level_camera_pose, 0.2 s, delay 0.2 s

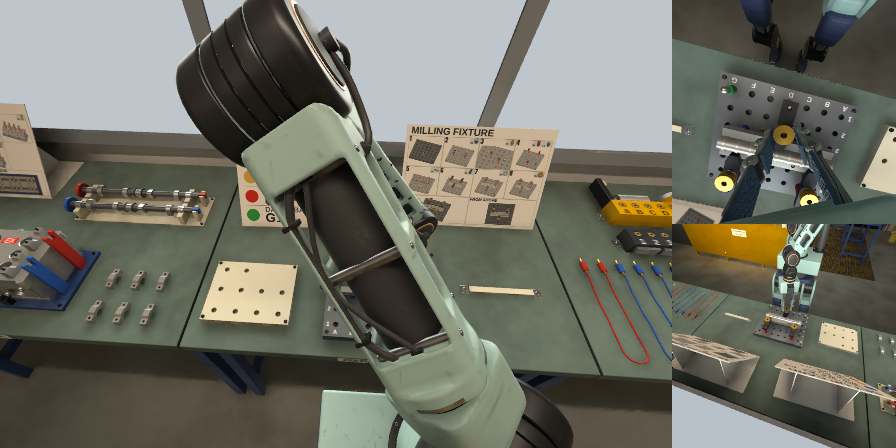R 121 677 336, 0 100 0, -90 0 -44, 32. Base. Camera 788, 0 77 63, 100 0 0
R530669334500600500410500456032 B500500500

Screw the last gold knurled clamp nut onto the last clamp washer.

R530670334500600500410500456047
